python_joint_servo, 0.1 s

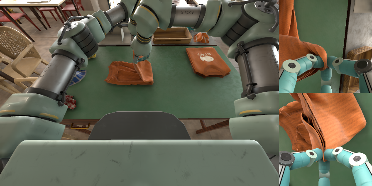R joints 102 18 -91 104 -125 96 28, 520 5 1030, 31 15 -94, -81 -48 -34, 2, tips 0 -13 143, 6 1 143, -7 1 142. L joints 93 2 -81 50 -145 92 51, 744 19 1033, 53 0 -85, 73 50 46, 2, tips 0 10 143, 8 -3 143, -8 -3 143. Torso joints 351. Base. Head 0 58. Camera 96 -1 1371, 53 0 -85, 0 -100 0
right.servo_j([1.782, 0.323, -1.591, 1.811, -2.178, 1.668, 0.482])
right.gripper.move(0.002)
right.move_thumb(0.000, -0.013, 0.143)
right.move_index(0.006, 0.001, 0.143)
right.move_middle(-0.007, 0.001, 0.142)
left.servo_j([1.617, 0.040, -1.409, 0.869, -2.532, 1.606, 0.893])
left.gripper.move(0.002)
left.move_thumb(0.000, 0.010, 0.143)
left.move_index(0.008, -0.003, 0.143)
left.move_middle(-0.008, -0.003, 0.143)
torso.move(0.351)
base.move(0.000, 0.000, 0.000)
head.move(-0.001, 1.012)

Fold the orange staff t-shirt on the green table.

right.servo_j([1.753, 0.265, -1.603, 1.779, -2.207, 1.653, 0.516])
right.gripper.move(0.025)
right.move_thumb(0.000, 0.008, 0.129)
right.move_index(-0.023, -0.014, 0.116)
right.move_middle(0.022, -0.013, 0.117)
left.servo_j([1.600, 0.105, -1.446, 0.941, -2.505, 1.569, 0.930])
left.gripper.move(0.026)
left.move_thumb(0.000, -0.012, 0.128)
left.move_index(-0.022, 0.013, 0.117)
left.move_middle(0.022, 0.012, 0.117)
head.move(-0.003, 1.010)
